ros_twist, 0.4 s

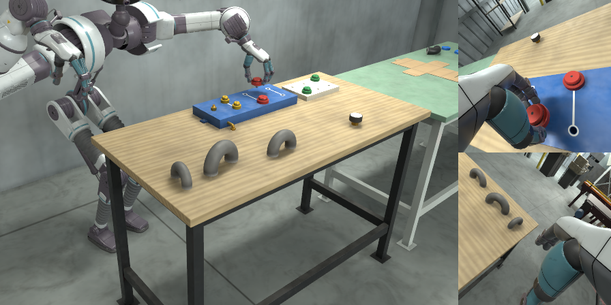R 460 -519 1129, 0 0 -100, 100 0 0, 119, tips 21 -14 152, 30 130 154, 6 130 155. L 653 317 947, 0 0 -100, -97 -26 0, 44, tips 22 -26 153, 34 -90 155, 9 -90 154. Base. Camera 1589 -1395 1640, -47 74 -48, 84 54 2

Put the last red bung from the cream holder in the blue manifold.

right_twist: {linear: {x: 0.000, y: 0.000, z: 0.000}, angular: {x: 0.00, y: 0.00, z: 0.00}}
right_gripper: {position: 0.119}
right_thumb: {thumb_x: 0.000, thumb_y: 0.000, thumb_z: 0.000}
right_index: {index_x: 0.000, index_y: 0.000, index_z: 0.000}
right_middle: {middle_x: 0.000, middle_y: 0.000, middle_z: 0.000}
left_twist: {linear: {x: -0.052, y: -0.114, z: -0.010}, angular: {x: 0.00, y: 0.00, z: 0.00}}
left_gripper: {position: 0.029}
left_thumb: {thumb_x: 0.000, thumb_y: 0.000, thumb_z: 0.000}
left_index: {index_x: 0.000, index_y: 0.000, index_z: 0.000}
left_middle: {middle_x: 0.000, middle_y: 0.000, middle_z: 0.000}
cmd_vel: {linear: {x: 0.000, y: 0.000}, angular: {z: 0.000}}
